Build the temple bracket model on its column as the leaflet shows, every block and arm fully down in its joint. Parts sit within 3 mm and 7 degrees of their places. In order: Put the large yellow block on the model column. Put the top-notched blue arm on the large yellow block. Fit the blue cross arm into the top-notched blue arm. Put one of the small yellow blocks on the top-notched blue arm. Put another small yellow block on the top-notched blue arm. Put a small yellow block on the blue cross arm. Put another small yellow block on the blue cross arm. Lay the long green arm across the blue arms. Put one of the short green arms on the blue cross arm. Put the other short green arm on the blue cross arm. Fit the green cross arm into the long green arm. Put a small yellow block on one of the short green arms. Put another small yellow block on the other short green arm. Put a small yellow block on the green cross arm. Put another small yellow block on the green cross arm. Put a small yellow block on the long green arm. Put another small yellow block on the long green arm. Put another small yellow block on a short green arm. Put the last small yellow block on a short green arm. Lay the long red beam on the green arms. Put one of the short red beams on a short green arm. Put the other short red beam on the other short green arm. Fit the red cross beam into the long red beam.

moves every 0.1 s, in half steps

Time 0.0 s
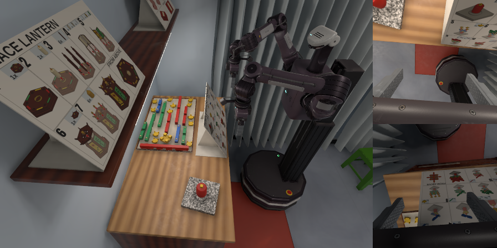C544 R562673527500600500492500400110e623602567 L556676432500600499508501600110e624608403

R496502497 L496504497
R496498497 L496498497
R494486499e514482527 L496488497e507478505
R494472499e512466528 L496474499e508462503
R496460497e514456527 L496462499e507452505
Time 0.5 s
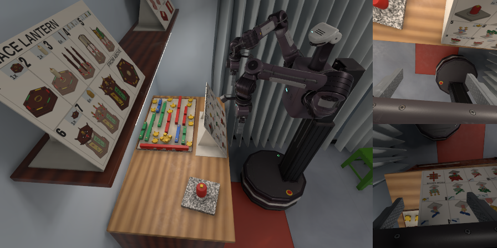C544 R562668527500600500492500400110e624598567 L556671432499600499508501600110e624605404

R496452497e517454523 L498454498e509450509
R496456497e516456525 L498456498e509452508
R496464497e514458527 L496464497e507454505
R494466497e514458529 L494466497e505454505
R494460497e514456529 L494462497e507452505
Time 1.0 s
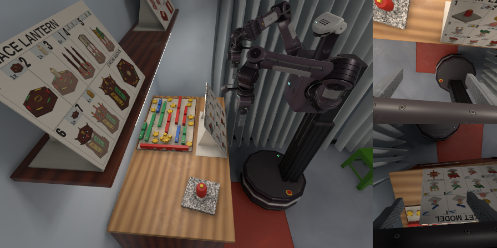C544 R562656527500600500492500400110e624587566 L556659432500600499508501600110e624593404

R496458497e514456529 L496460497e507452505
R496462497e513458530 L496464497e508454503
R496464499e513458530 L496464497e508454503
R496464499e513458530 L496464497e507454505
R494468497e513460532 L496468499e508456503
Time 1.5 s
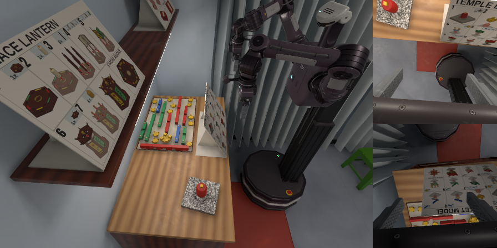C544 R563644527500600500492500400110e624576566 L556648432499600499508501600110e624582404

R494476497e510462536 L496478497e506460499
Re510478536 Le506474499
L496502497
hold
hold
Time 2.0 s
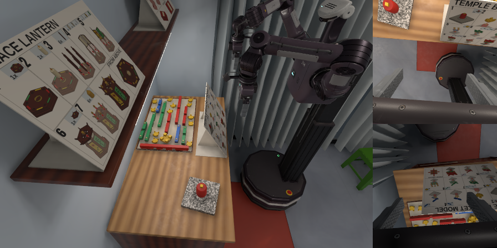C544 R562642527500600500492500400110e623571567 L556646432500600499508501600110e624578403

hold
hold
B502500505
B506501514
B511502524
B516503533
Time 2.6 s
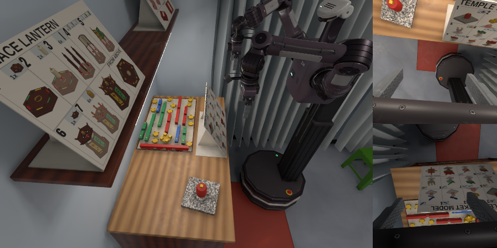C544 R559642523499600499496499400110e618571564 L557645427499600499504501600110e626578401

B521504542
B525505551
B527505559
B529506566
B530507571
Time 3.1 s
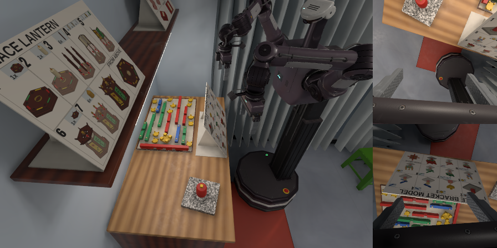C544 R541643496500600499517499401110e592571547 L558646402500600499484501599110e635579388

B531508575
B532508577
B534512582
B534512581
B533508575
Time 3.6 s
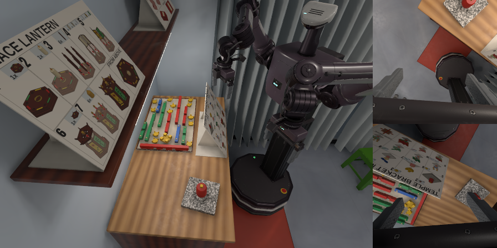C544 R534641451499600500545500411110e562571517 L578645366499600499455500589110e649578377

B532505570
B529504566
B525505561
B522505552
B518505543
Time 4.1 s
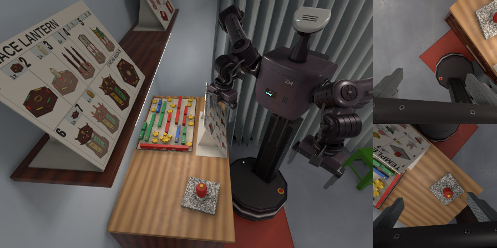C544 R531642414500600500566500425110e544571486 L595645343500600499435501576110e663578371

B515503536
B512502527
B508500517
B503500507
hold
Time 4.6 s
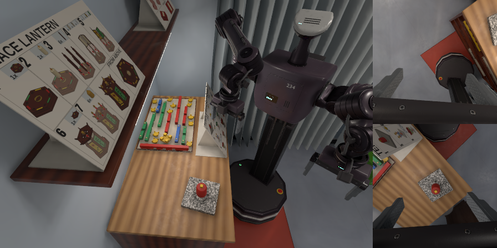C544 R533642400500600500572500431110e540572473 L603646335500600499428501569110e668578370

hold
hold
hold
hold
hold
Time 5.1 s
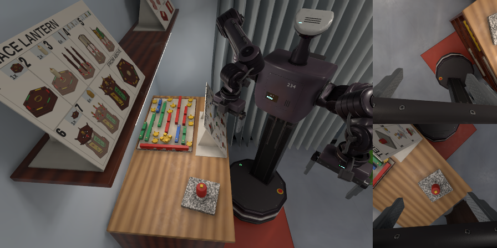C544 R534642401500600500572500431110e541572473 L604646335500600499428501570110e668578370

hold
hold
hold
R501502495 L501504495 E498501
E482506
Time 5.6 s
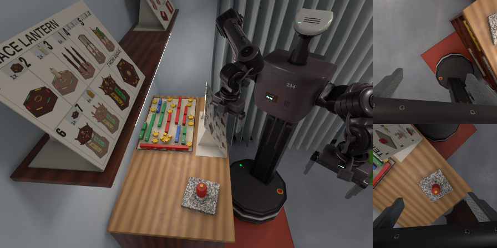C544 R534642401500600499572500431110e540572473 L604645336500600499428501570110e668578370

E453516
E420528
E394537
E383541
E390538
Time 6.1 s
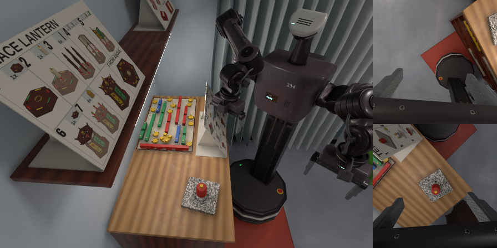C544 R534642401500600500572500431110e540572473 L604646336500600499428501570110e668578370

E414529
E449518
hold
hold
hold
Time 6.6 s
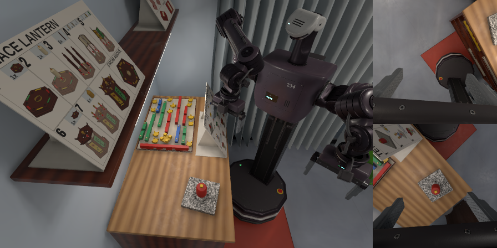C544 R534642401500600500572500431110e540572473 L604646335500600499428501570110e668578370

hold
hold
hold
R491504503500500500497
R481508513500498500485
R466526527
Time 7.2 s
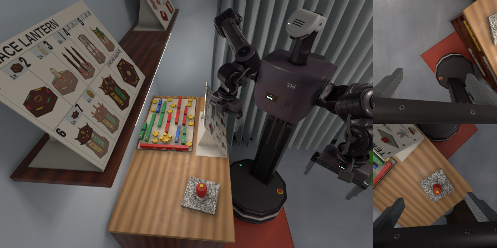C544 R531643403500600499573500432101e539572475 L604646335500600499428501570110e668578370

R454546538500496500483
R447562546502494501500
R445568547502494501500e453518573
R445570547500496500500
R445568547500496500495e446538575
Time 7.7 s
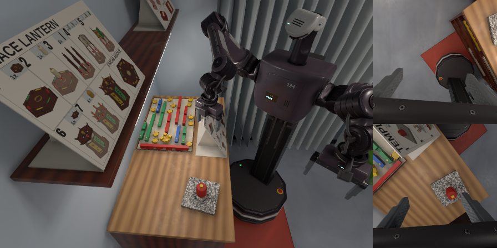C544 R516661417500600499576499435086e526578486 L604646336500600499428501570110e668578370

R444568549500494500500e449542572
R443570551502494501500
R444570549502496501500e461542569
R444570549500496500496e460552571
R444570549500494500500e464558572
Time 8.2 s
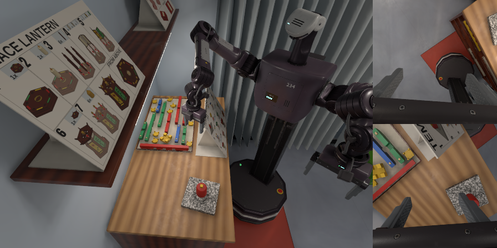C544 R501680432501600500579499439082e514590498 L604646335500600499428501570110e668578370

R442570550501494503500e469558570
R442570550501496503500e473560569
R444570549500496500495e478562568
R444570549500496500500e482566568
R442568550501496503500e488564563
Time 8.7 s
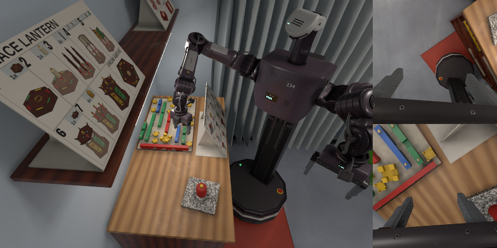C544 R485699447501600500582499443077e507606509 L604646336500600499428501570110e669578370

R443568551501494503500e494560563
R444568549500494500496e496562558
R442570548500496500500e498558550
R442570550501496503495e502550545
R444570549501494503500e503550541
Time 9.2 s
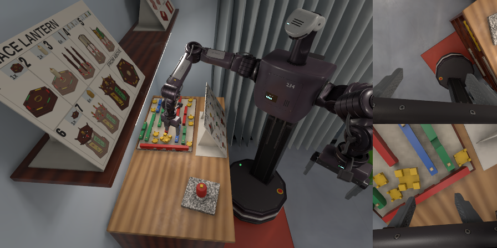C544 R469718462500600500585500448068e504621517 L604646336500600499428501570110e669578370

R447568548500494500500e503546530
R453562541500496500500e504534527
R462554534e503532522
R472542522499498502500e504528520
R483532513
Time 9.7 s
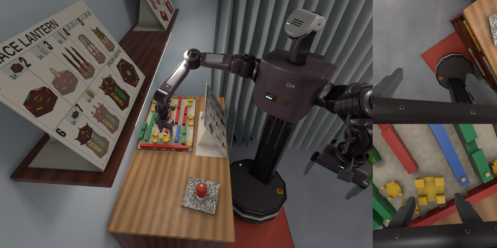C544 R458733473500600500587500450068e503631518 L604646336500600499428501570110e669578370

R490524505
R496518501
R497514497
R499510497
hold
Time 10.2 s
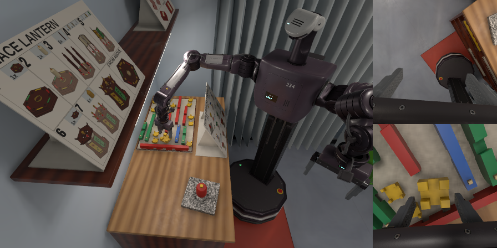C544 R457736474500600500587500451068e503632517 L604646335500600499428501570110e669578370

hold
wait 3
R499504496
R500504494
R500504494
hold
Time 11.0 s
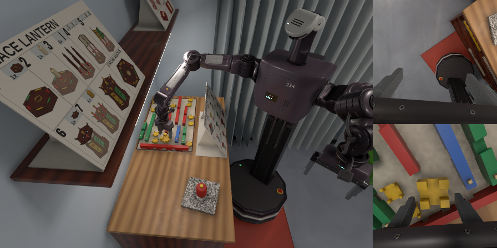C544 R457737473500600500587500450068e503633517 L604646336500600499428501570110e669578370

hold
hold
R500510500
R499520502503500499500
R499528502
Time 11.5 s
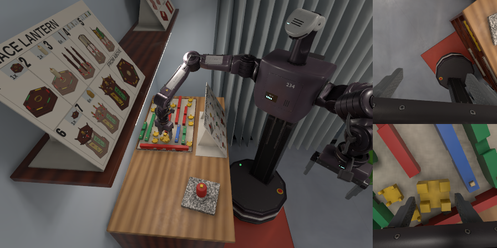C544 R457739474500600500587500450068e503633516 L604646336500600499428501570110e669578370

R500532500
R501532498
R499530497500500500460
R499522497500500500460
R501514498500500500460
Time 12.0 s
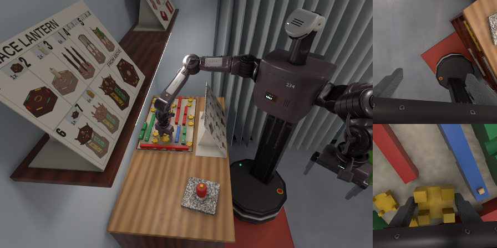C544 R457747474501600500587500450062e502637513 L604646336500600499428501570110e669578370

hold
R501504498500500500460
R501504498500500500490
R501504498500500500490
R501504498502500501490
hold
R501504498500500500500
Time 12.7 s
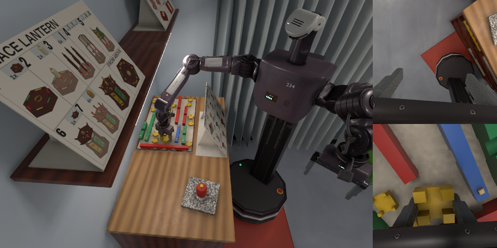C544 R457747474500600501587500450058e502637513 L604646335500600499428501570110e669578370

hold
hold
R499488496
R499468496
R499440496
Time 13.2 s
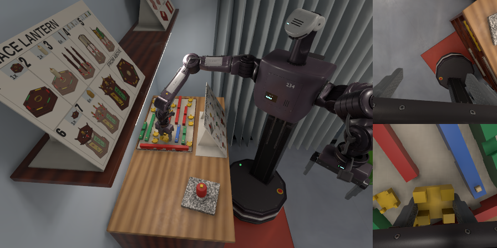C544 R457743474500600500587500450058e503635515 L603646335500600499428501570110e669578370

R506426489
R525442456500496500500e504474514 Le499490510
R542468421503494499500
R548480404503492499500
R551486403500492500500
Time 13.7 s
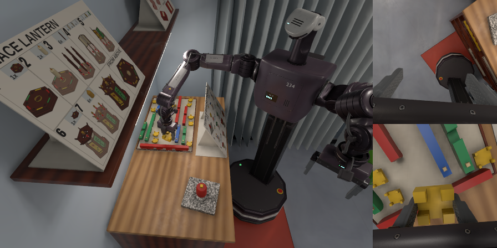C544 R465729460500600501589500454058e502630511 L604646335500600499428501570110e669578369

R550488405500492500500
R551488407501494498500e496490461
R552486405498494499500e498488461
R552486405498492499500e500492460
R550488405500492500500e502494454
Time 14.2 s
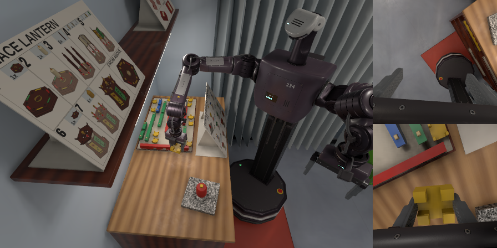C544 R480725434500600500592500460058e501628494 L604646336500600499428501570110e668579370

R550488405500492500500e505496447
R551486403500494500500e507492447
R550488405500494500500e512492445 Le500490513
R549490407500492500500e515496446
R550486405500492500500e520494444
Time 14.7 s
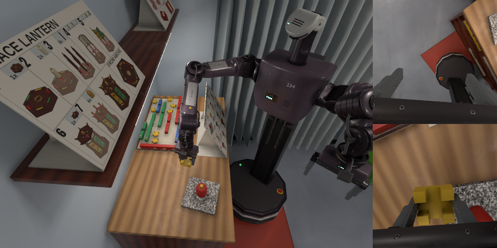C544 R494721408500600501594500467058e505628472 L604646335500600499428501570110e669578370

R552488405500494500500e529482436
R549490407500494500500e535476438
R543490413500494500500
R537496426500494500500
R527504442
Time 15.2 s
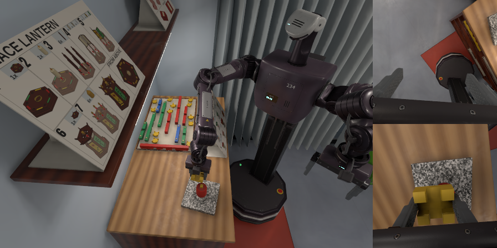C544 R508717385500600501596500473058e518627450 L604646335500600499428501570110e668578370

R518510458500498500500
R509512473
R504514482
R502514488
R500512494
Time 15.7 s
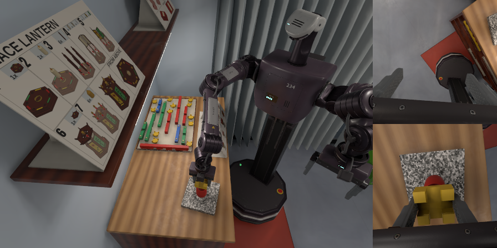C544 R511720379501600501596500473058e523629444 L604646336500600499428501570110e668578370

R497508495
hold
hold
R496510492
R496518492
R498518493
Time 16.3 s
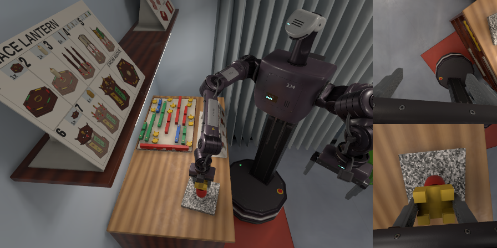C544 R511722378500600501596500473058e524631443 L604646336500600499428501570110e668578370

R498516493
R497514495
R497514495
R497514495
R497512495
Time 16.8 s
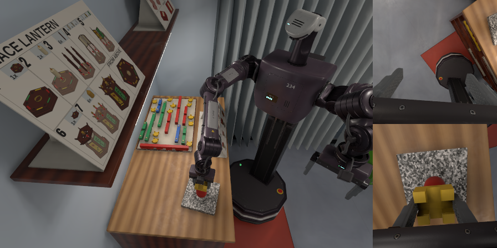C544 R511725378500600501596500473058e524632443 L604646335500600499428501570110e668578370

hold
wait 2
R498506493
R498508493
hold
hold
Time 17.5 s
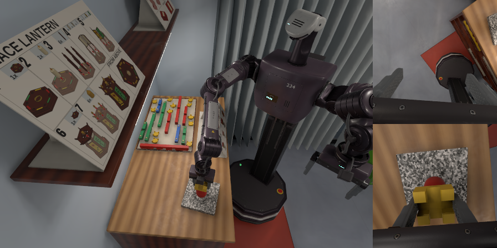C544 R511725378500600501596500473058e524633443 L604646336500600499428501570110e668578370

R497508495500498500517
hold
hold
hold
hold
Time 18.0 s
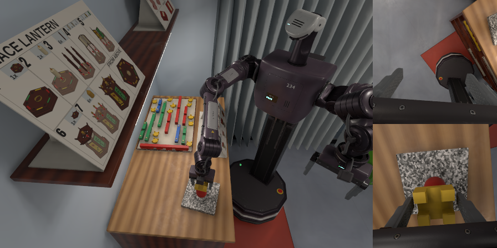C544 R511725379500600500597500474075e524633443 L604646335500600499428501570110e668578370

R498504493
hold
hold
hold
R497490495
R497472495
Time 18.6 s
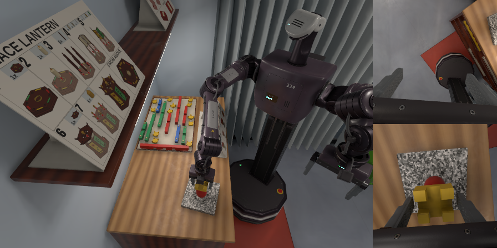C544 R511723378500600500597500474075e524632443 L604646335500600499428501570110e668578370

R497460495
R496460501500500500494
R482474528e452464558
R466494560501498498491e435468584
R455506580
